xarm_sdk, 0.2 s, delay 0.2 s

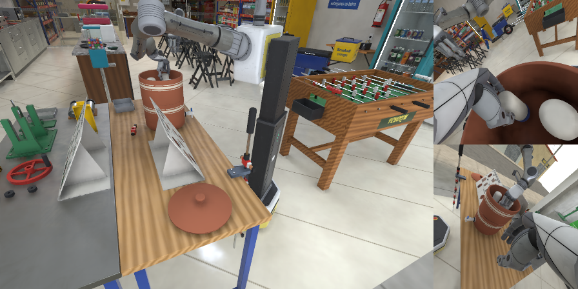R 645 18 1189, 0 0 -100, -27 96 0, 36, tips 14 25 134, 25 77 136, 6 77 136, -11 43 71. L 505 285 1091, 0 0 -100, -15 99 0, 28, tips 14 -21 134, 16 -82 135, 7 -49 68, -11 -46 60. Base. Camera -479 1244 1481, 44 -71 -54, -84 -54 4
right.set_servo_cartesian([644.6, 18.2, 1189.2, 180.0, 0.2, -164.6])
right.set_gripper_position(293)
right.move_thumb(14.3, 24.8, 134.2)
right.move_index(25.3, 76.9, 135.5)
right.move_middle(6.4, 76.6, 135.5)
right.move_ring(-10.7, 43.5, 71.3)
left.set_servo_cartesian([504.7, 285.5, 1090.8, -179.8, 0.0, -171.6])
left.set_gripper_position(227)
left.move_thumb(13.8, -21.2, 133.8)
left.move_index(15.7, -81.7, 135.3)
left.move_middle(7.0, -48.5, 67.6)
left.move_ring(-10.7, -46.3, 60.0)
base.move(0.0, 0.0, 0.0)

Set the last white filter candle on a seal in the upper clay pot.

right.set_servo_cartesian([645.3, 18.0, 1188.8, 180.0, 0.1, -164.6])
right.set_gripper_position(297)
right.move_thumb(14.6, 24.9, 134.3)
right.move_index(25.1, 77.3, 135.0)
right.move_middle(6.5, 76.5, 135.6)
right.move_ring(-10.6, 43.5, 71.4)
left.set_servo_cartesian([505.2, 286.0, 1088.7, -180.1, 0.0, -216.9])
left.set_gripper_position(108)
left.move_thumb(12.7, -46.9, 127.8)
left.move_index(19.2, -55.1, 129.4)
left.move_middle(7.0, -47.7, 68.2)
left.move_ring(-10.7, -45.5, 60.7)
base.move(0.1, 0.0, 0.0)
